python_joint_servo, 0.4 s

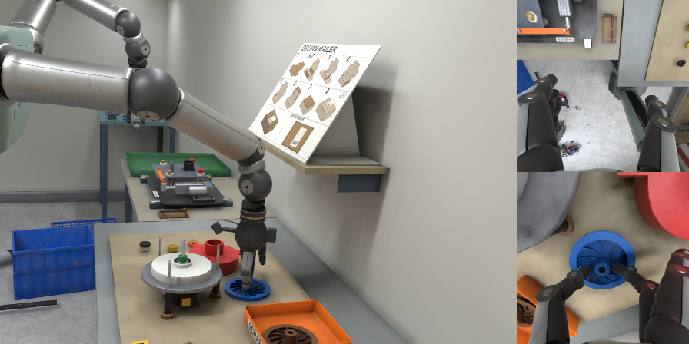R joints 91 17 -125 58 -60 18 67, 655 -208 42, 0 -1 -100, 36 93 -1, 33, tips 0 -28 145, 23 99 132, 0 22 147, -23 98 134. L joints -8 132 7 126 -60 30 -130, 399 392 312, 0 0 -100, 0 -100 0, 126, tips 0 76 145, 23 -74 147, 0 -74 147, -23 -74 147. Torso joints 825. Base. Camera 372 -1280 572, 25 94 -23, 97 -24 8
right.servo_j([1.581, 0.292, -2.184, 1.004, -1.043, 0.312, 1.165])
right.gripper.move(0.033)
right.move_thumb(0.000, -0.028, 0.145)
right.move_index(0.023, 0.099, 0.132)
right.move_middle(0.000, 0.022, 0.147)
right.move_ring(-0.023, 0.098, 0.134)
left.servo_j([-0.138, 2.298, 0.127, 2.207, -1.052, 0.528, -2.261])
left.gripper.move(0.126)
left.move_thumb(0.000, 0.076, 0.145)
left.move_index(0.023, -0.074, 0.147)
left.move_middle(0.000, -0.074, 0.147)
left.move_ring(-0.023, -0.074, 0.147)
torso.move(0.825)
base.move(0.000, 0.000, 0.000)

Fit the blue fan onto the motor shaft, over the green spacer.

right.servo_j([1.577, 0.292, -2.183, 1.002, -1.039, 0.311, 1.164])
right.gripper.move(0.006)
right.move_thumb(0.000, -0.020, 0.143)
right.move_index(0.023, 0.101, 0.130)
right.move_middle(0.000, 0.009, 0.143)
right.move_ring(-0.023, 0.102, 0.131)
